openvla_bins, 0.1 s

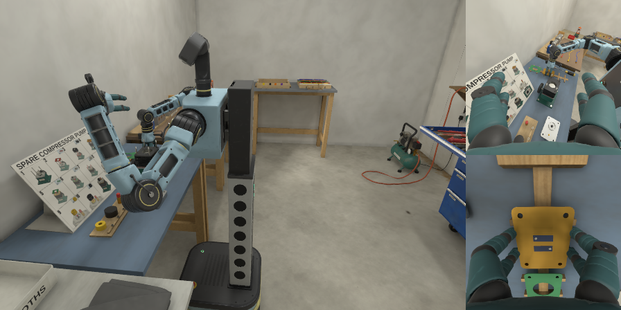R -466 -8 1562, 1 91 42, 5 42 -91, 76, tips 18 -46 131, 19 46 131, -19 46 131, -19 -46 131. L -438 -162 950, -22 -5 97, 94 -28 20, 112, tips 19 66 131, 19 -66 131, -19 -66 131, -19 66 131. Base. Camera 667, 0 -91 -42

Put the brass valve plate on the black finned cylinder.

128 124 126 128 128 128 139 128 128 128 128 128 128 128 128 128 128 128 128 128 128 128 128 128 128 255 128 128 128 128 128 128 128 128 128 128 128 128 128 128 128
